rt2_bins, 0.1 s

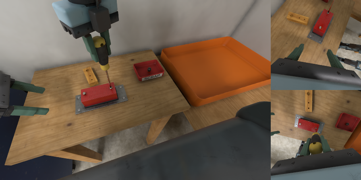R 474 -9 214, 3 2 -100, 50 -87 0, 31. L 450 205 108, 15 -55 -82, -96 -27 0, 80. Base. Camera 198 -22 399, 56 -17 -81, -30 -96 0

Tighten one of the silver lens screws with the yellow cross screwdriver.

0 128 128 129 128 128 136 255 128 128 128 128 128 128 70 128 128 128
